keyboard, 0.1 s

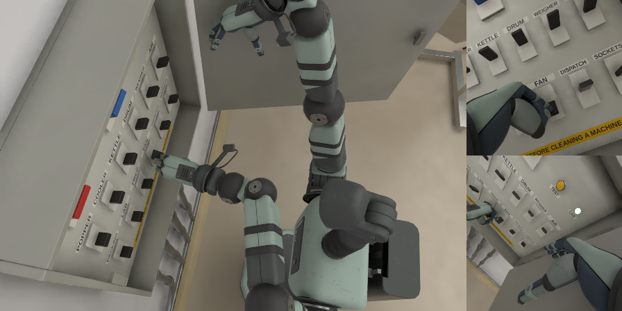R 8 582 499, 0 100 0, -98 0 19, 81, tips 13 -10 103, 18 89 104, 3 90 105, -11 90 102. L -171 797 343, -56 65 51, 78 62 6, 0, tips 18 -38 68, 14 -43 105, 5 -37 62, -8 -34 55. Camera 2125, 0 92 40, 100 0 0

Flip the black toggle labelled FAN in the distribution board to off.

L> d4 f3 s1
